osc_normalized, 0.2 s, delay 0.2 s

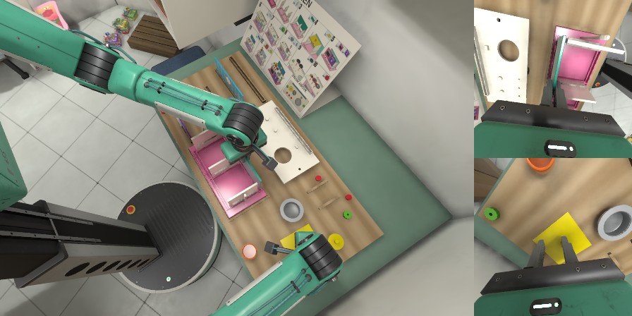R 425 -431 858, 0 1 -100, 60 80 1, 34. L 457 -128 938, 0 2 -100, -100 7 0, 4. Base. Camera 320 -348 1620, 16 32 -93, 81 -58 -6

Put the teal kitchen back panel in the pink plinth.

[0.000, 0.000, 0.000, 0.000, 0.000, 0.000, 0.39, 0.000, 0.000, 0.000, 0.000, 0.000, 0.000, 1.00, 0.000, 0.000, 0.000]
